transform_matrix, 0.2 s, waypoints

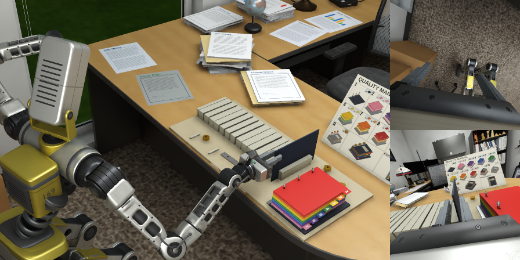R 577 -503 866, 98 -22 0, -22 -98 0, 22. L 309 331 919, 0 0 -100, 0 -100 0, 110. Base. Camera -665 -1153 1972, 62 51 -59, 65 -76 2
right matrix: 0.000 -0.217 0.976 0.577 0.000 -0.976 -0.217 -0.503 1.000 0.000 0.000 0.866; gripper: 0.022
left matrix: 1.000 -0.001 0.000 0.309 -0.001 -1.000 0.000 0.331 0.000 0.000 -1.000 0.919; gripper: 0.110
base: 0.000 0.000 0.000

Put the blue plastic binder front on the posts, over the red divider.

right matrix: -0.001 -0.217 0.976 0.584 0.000 -0.976 -0.217 -0.504 1.000 0.000 0.001 0.866
